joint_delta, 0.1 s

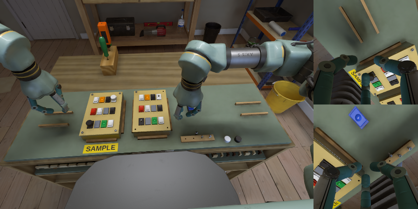R joints 89 35 -93 121 -127 105 37, 413 -126 111, 0 0 -100, -96 -27 0, 20, tips 0 -18 147, 16 9 147, -16 9 147. L joints 98 61 -98 112 -120 106 17, 446 325 148, 0 0 -100, 100 -1 0, 37, tips 0 27 146, 23 -14 147, -23 -14 147. Torso joints 325. Base. Head -4 52. Camera 101 -4 577, 61 -4 -79, -7 -100 0

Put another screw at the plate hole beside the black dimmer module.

R490585488603479500523500i500500500m500500500 L500500500500500500500499t500500500i499500500m500500500 B500500500
